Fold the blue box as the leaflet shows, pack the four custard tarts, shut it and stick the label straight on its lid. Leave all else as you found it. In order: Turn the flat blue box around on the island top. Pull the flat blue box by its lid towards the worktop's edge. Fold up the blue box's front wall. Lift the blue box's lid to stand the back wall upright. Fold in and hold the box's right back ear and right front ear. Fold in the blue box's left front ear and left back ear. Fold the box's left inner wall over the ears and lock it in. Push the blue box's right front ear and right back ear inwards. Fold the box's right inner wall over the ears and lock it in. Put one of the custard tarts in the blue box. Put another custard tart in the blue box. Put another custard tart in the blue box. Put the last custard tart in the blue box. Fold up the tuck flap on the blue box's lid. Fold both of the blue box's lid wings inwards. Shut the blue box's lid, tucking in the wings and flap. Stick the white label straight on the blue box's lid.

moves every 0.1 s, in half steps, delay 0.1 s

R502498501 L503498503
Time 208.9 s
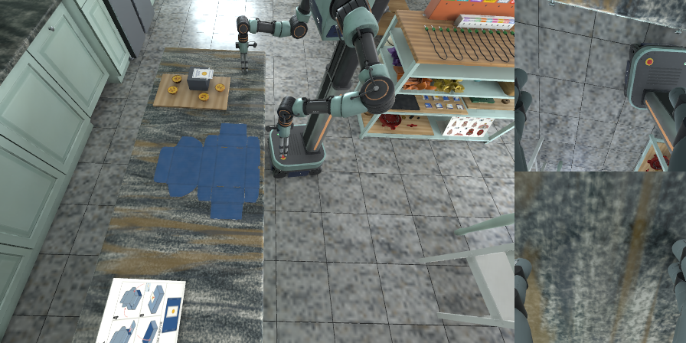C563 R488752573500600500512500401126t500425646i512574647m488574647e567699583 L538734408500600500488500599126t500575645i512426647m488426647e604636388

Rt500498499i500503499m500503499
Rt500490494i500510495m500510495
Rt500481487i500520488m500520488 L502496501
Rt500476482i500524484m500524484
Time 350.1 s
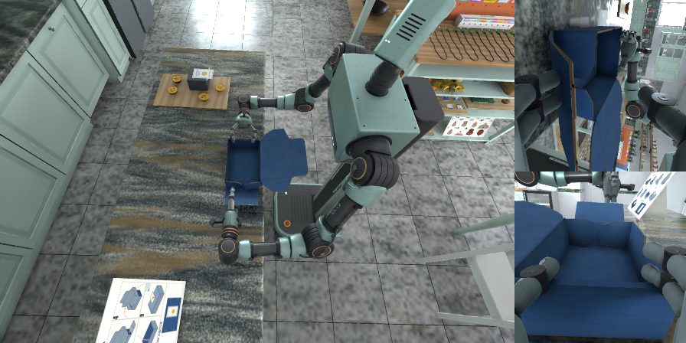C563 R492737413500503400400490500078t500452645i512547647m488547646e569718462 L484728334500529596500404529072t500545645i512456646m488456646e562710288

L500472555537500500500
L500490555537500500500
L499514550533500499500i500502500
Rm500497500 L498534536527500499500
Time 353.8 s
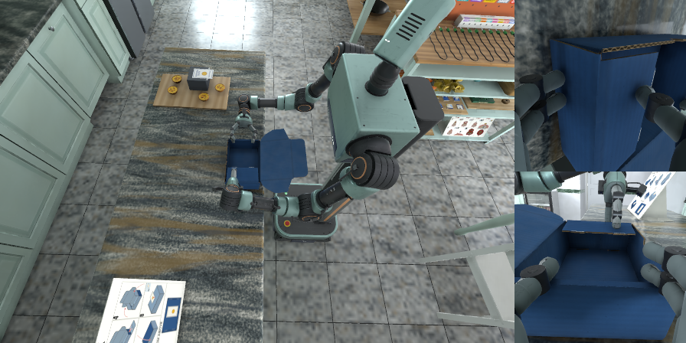C563 R492737412500503400400490500078t500452645i512547647m488547647e569718461 L484744360500576565501435576067t500543646i512459647m488459647e560718320

L500502500t500492499i500505499m500505499
Rm500498500 L500504500496500505500
L500506500491498513500i500504500m500504500
L499508502487498521500t500493500i500504500m500504500
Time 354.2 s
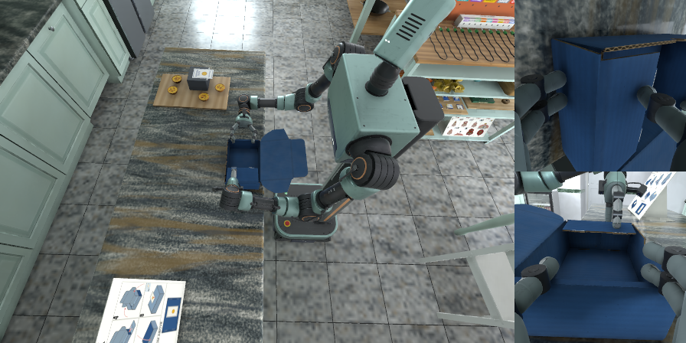C563 R492737412500503400400490500078t500452646i512547647m488547647e569718461 L484744359499577564501436577064t500542645i512462646m488462646e561718321

L496510502488498524500t500494500i500505500m500505500
Rt500500499 L497512500488500524500t500494500i500505500
L497512500488498524500t500494500i500505500m500504500
Rt500499499m500497500 L496510499489498519500
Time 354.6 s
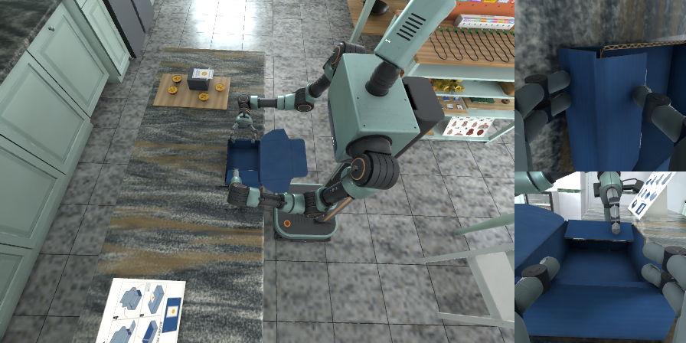C563 R492737412500503400400490500078t500452646i512547647m488548646e568718461 L483746359486581557510444582056t500539645i512465646m488465646e567720324

Li500502500
L497504500497500503500t500493500i500503500m500503500
Rt500498500 Lt500494499
Lt500494499
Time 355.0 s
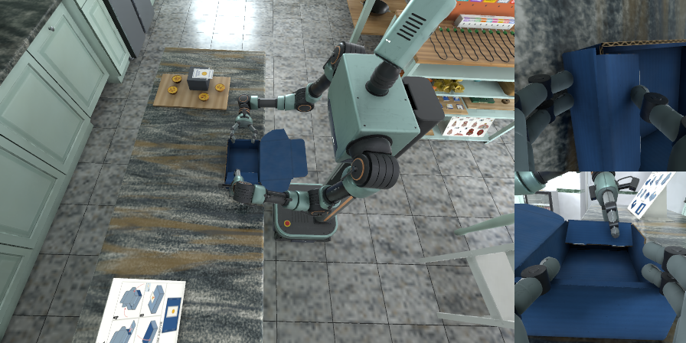C563 R492737412500503400400490500077t500453645i512547647m488548646e569718461 L483747359478582553514449585052t500537645i512468646m488468646e571721327

L497504500499500502500
Rm500496500 L496506499497498513500
L494510498492496525500
L495512496490496533500
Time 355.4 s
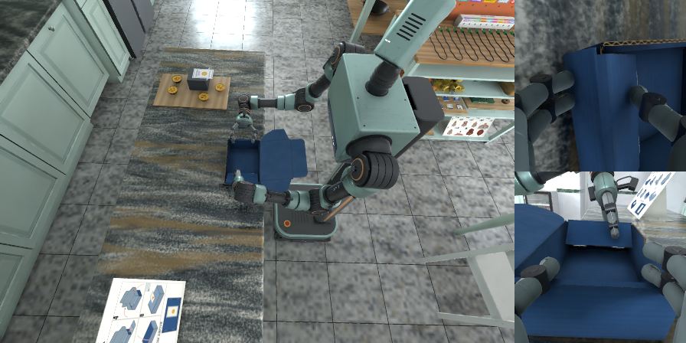C563 R492737412500503400400490500077t500452645i512547647m488547646e569718461 L482747359475582552516450585049t500535645i512469646m488469646e573722328

L494512495488496535500t500493500i500503500m500503500
L495508493492496522500t500493499i500504499m500504499
Lt500492499i500505499m500505499
Rt500498501 Lt500491498i500505499m500505499
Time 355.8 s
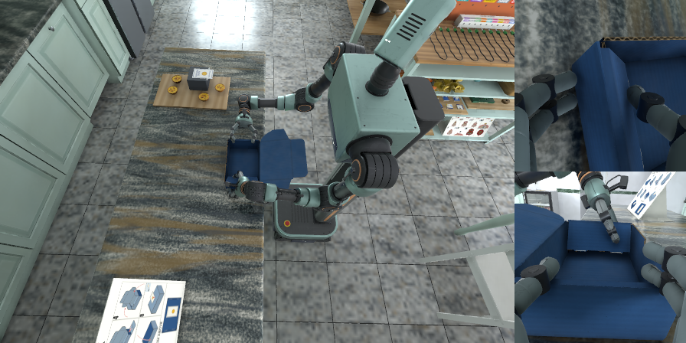C563 R492737412500503400400490500077t500453645i512547647m488547646e569718461 L482749358456578546523461589044t500533645i512471646m488471646e584723332

Rm500497501 Lt500490498i500504499m500505499
L498500499t500489498i500505499m500505499
Rt500498500 Lt500489498i500505499m500505499
Lt500489498i500506499m500506499
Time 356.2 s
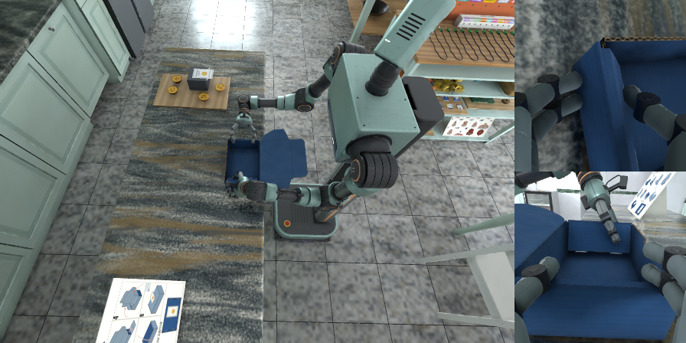C563 R492737412500503400400490500078t500452646i512547647m488547647e569718461 L482749358456578545523461589035t500528645i512476645m488476645e584723332

Lt500490498i500508499m500507499
Lt500490497i500509498m500509498
Lt500490497i500510498m500510498
Rt500499499 Li500507499m500507499
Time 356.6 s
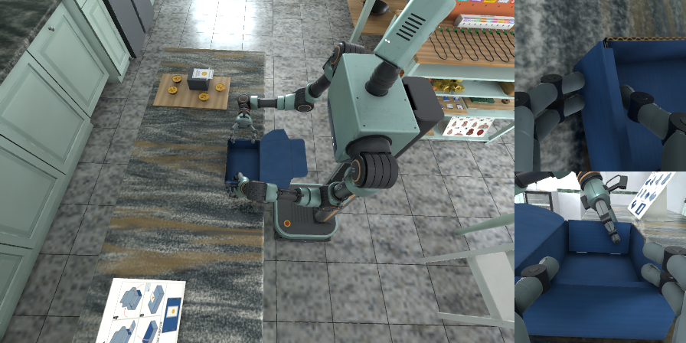C563 R492737412500503400400490500078t500451646i512547647m488547647e569718461 L481749358456578545523461589026t500522644i512479645m488479645e584723332

L499500504t500496500i500505500m500504500
L499502504t500499500i500503500m500502500
Lt500501501i500502500m500502500
Rm500496500 Lt500501500i500502500m500501500
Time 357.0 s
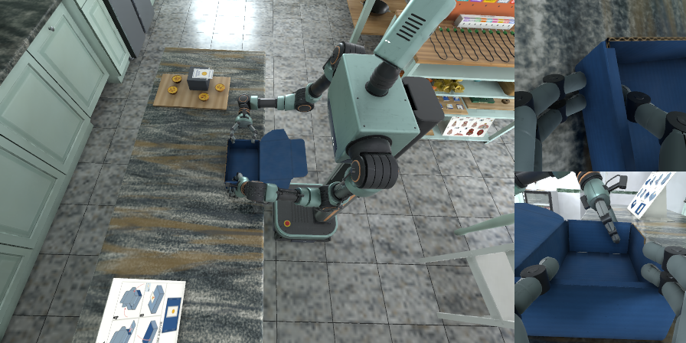C563 R492737412500503400400490500078t500452645i512547647m488547647e569718461 L481749357456578545523461589023t500520644i512480646m488480646e584723332

Lt500501500i500501500
Lt500501500i500501500m500500501
Lt500501500i500499500m500499500
L497504503502500504500t500498500i500503499m500503499
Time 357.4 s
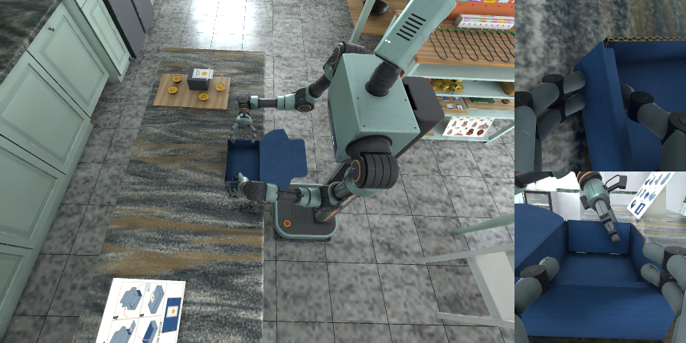C563 R492737412500503400400490500078t500452645i512547647m488547647e569718461 L481749357456578545523461589028t500523645i512479646m488479646e584723332

L497510503501500508500t500496499i500505498m500505498
Rm500497500 L499514502501502511500t500495499
L497516503501502511500
L497518503502502513500i500503500m500503500
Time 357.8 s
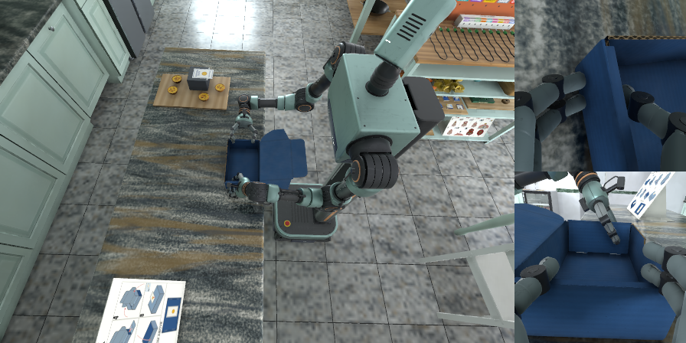C563 R492737412500503400400490500078t500452645i512547647m488547647e569718461 L481750357452575545525462589026t500523645i512480645m488480645e587723332

L496520505502500513500
L499518504501500508500
hold
Rm500496500
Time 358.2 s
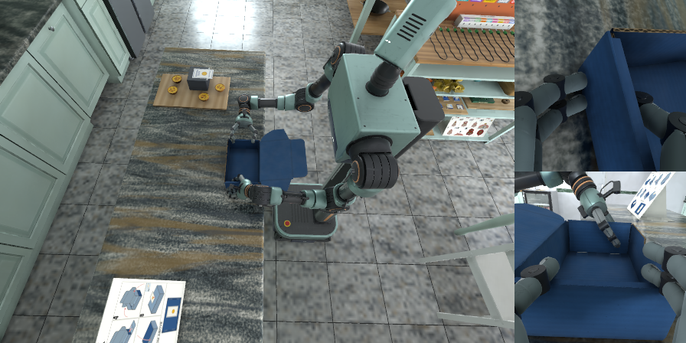C563 R492737412500503400400490500078t500452645i512547647m488547647e569718461 L481752357445570546528464589024t500522645i512481645m488481645e591723331

hold
hold
L499506504501502496500t500490497i500507498m500506499
L499504504501502493500t500481492i500514495m500513496
Rt500498501 L499502502502502491500t500477490i500518494m500517494
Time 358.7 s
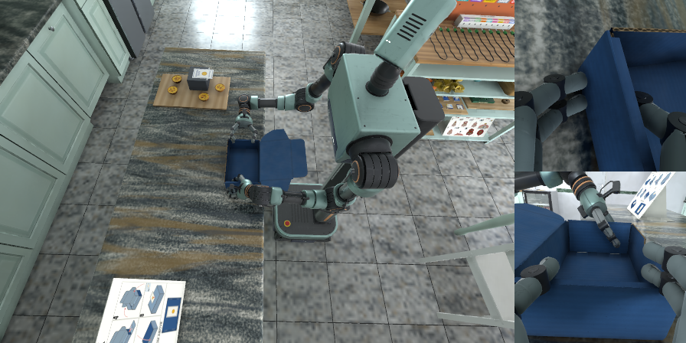C563 R492737412500503400400490500077t500452645i512547647m488547646e569718461 L481752357446570546528464589023t500522645i512481645m488481645e591723331

L499500502501500493500
L502498501501500493500t500476490i500518494m500518494
L502496501501500493500
Rm500497500 L500496500501502493500
